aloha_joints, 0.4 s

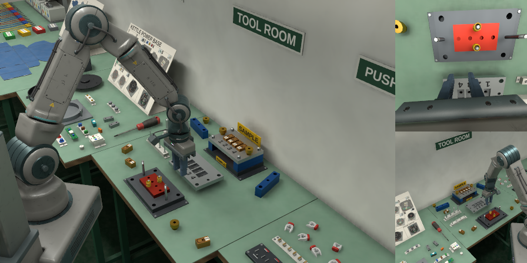R joints 31 30 -27 120 24 35 -32, 314 -342 84, 0 0 -100, 68 73 0, 29. Torso joints 512. Base. Camera -789 -605 943, 83 15 -53, 18 -98 0
[0.537, 0.521, -0.476, 2.103, 0.416, 0.607, -0.553, 0.26, 0.512, 0.000, 0.000, 0.000]

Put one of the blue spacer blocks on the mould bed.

[0.693, 0.689, -0.435, 1.772, 0.398, 0.772, -0.662, 0.38, 0.512, 0.000, 0.000, -0.001]
